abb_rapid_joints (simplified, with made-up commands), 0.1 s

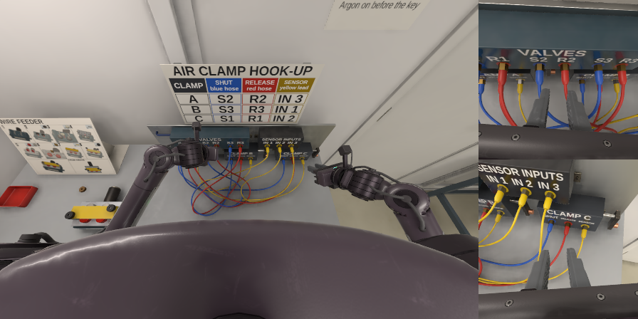R joints -39 37 24 132 -50 -33 57, 399 -294 223, 63 19 -75, 28 -96 -1, 22. L joints 3 24 -20 121 -54 -75 79, 471 120 226, 56 -7 -82, -9 -100 3, 23. Torso joints 934. Base. Head 0 60. Camera 119 -2 778, 50 0 -87, 0 -100 0
T_ROB_R: MoveAbsJ [-38.8,37.2,24.4,131.7,-49.6,-32.6,56.7], v10, fine, tool0;
T_ROB_R: g_MoveTo 22.5;
T_ROB_L: MoveAbsJ [2.7,23.9,-19.6,121.3,-54.0,-74.9,79.5], v10, fine, tool0;
T_ROB_L: g_MoveTo 22.6;
Set_torso [934.2];
Set_base [0.0,0.0,0.0];
Set_head [-0.1,60.1];

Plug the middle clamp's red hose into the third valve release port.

T_ROB_R: MoveAbsJ [-38.9,37.2,24.3,131.6,-49.5,-32.5,56.5], v10, fine, tool0;
T_ROB_L: MoveAbsJ [-3.7,41.3,-18.6,127.5,-43.3,-63.5,78.2], v800, fine, tool0;
Set_head [-0.2,60.0];
